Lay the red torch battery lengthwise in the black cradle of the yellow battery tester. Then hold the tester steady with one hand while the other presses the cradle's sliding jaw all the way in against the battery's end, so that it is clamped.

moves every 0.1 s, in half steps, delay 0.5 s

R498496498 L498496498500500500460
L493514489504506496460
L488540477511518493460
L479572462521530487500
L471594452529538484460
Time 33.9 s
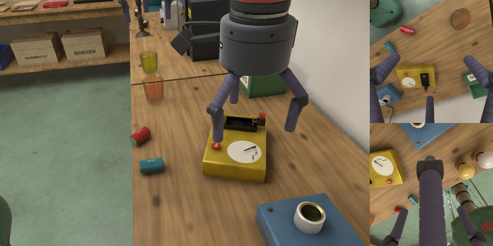C535 R518556331500600500517500401102e458458278 L473544435500600500483500599102e403444396

L470602446531542484500
L472600444531542484500
L474594446529540486500e503526490
R498498498 L476588448527538488500e503540486
L478580450527534490500
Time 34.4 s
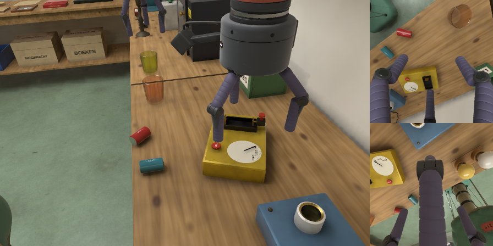C535 R518556331500600500517500401102e458458278 L471552432504600507494493600072e401444395

L477578452527532492500
L477580452529532494500
L477584452531532494500
L474592450532532494500
L472602446534534494500
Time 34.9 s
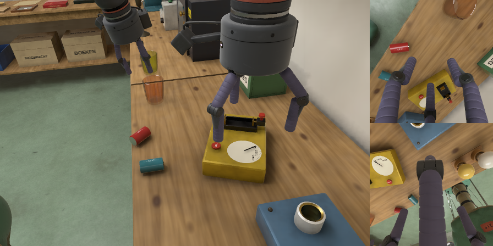C535 R518556331500600500517500401102e458459278 L465573422518595525520471594057e400446393

L472600446534532496500
L477586452530526496500
L485558465520518497500
L489530481512510497500
L495510492
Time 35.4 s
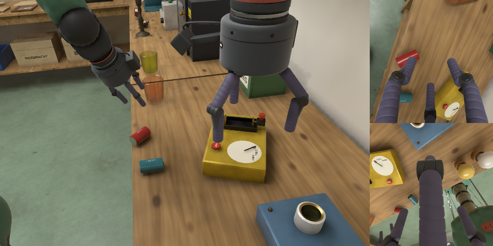C535 R518556331500600500517500401102e458459278 L461591412529588539539452579057e399460387

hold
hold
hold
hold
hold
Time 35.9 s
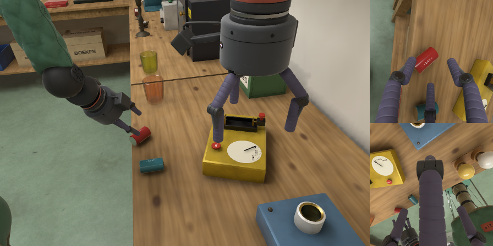C535 R518556331500600500517500401102e458459278 L457606405537580547548440564057e401476382

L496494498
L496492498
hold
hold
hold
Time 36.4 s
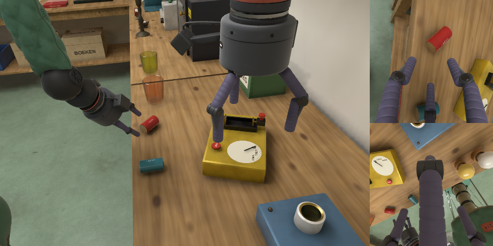C535 R518556331500600500517500401102e458459278 L457606405537580548548440563057e401477382

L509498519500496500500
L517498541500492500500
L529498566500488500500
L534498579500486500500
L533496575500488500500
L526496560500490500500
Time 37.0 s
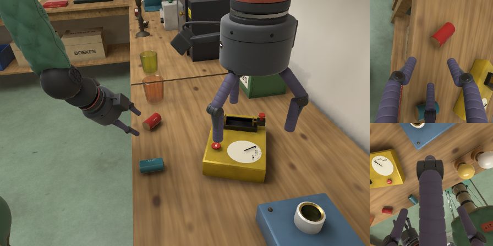C535 R518556331500600500517500401102e458459278 L457606405537580548548440563057e400476382

L515496535
hold
hold
hold
hold
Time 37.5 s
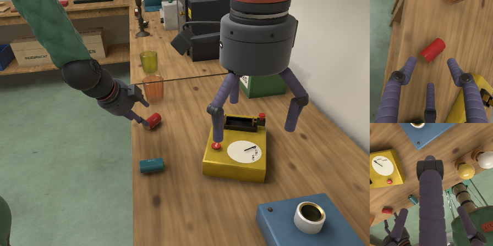C535 R518556331500600500517500401102e458459278 L462606417533580550544440567057e404479386

L503512508
L509528517
L512538523
L514538523502498500500
L515532521
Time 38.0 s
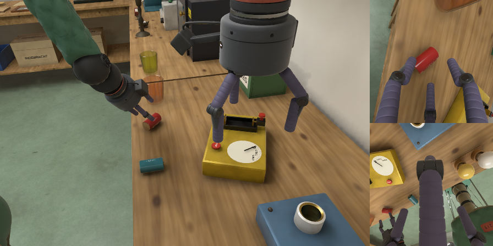C535 R518556331500600500517500401102e458459278 L465606422532580551542440568057e405479388

L511528517
L505516512500500500500
L502508504
hold
L498498498500500500460
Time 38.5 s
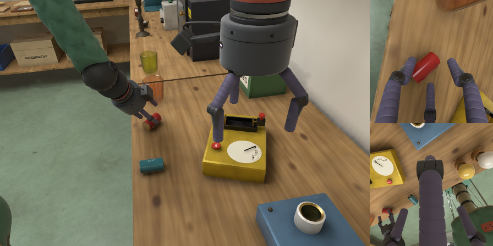C535 R518556331500600500517500401102e458459278 L467613426531580551542440568057e408485390

L498496498500500500460
L498496498500500500460
L498496498500500500460
L498496498500500500460
L500494500500500500461
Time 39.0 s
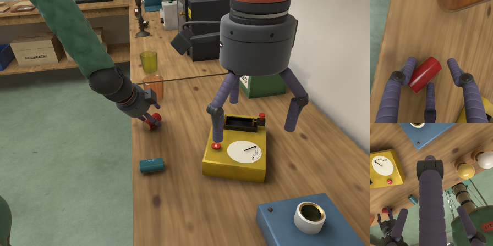C535 R518556331500600500517500401102e458458278 L468616428531580552542440568057e410489392

hold
hold
L498496498
hold
hold
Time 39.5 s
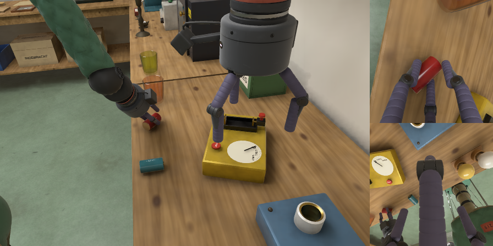C535 R518556331500600500517500401102e458459278 L468616428531580551542440568038e410489392

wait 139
R496514522507508490460 L500466496500502500500
R495532548511516483460 L506440494500508502500
R490550578518524473460 L529424488496524506500
R489560595524528468500 L552430478491544511500
R490568606529530466460 L570440473491558511500
R490570610531532466460 L577448467489564511500
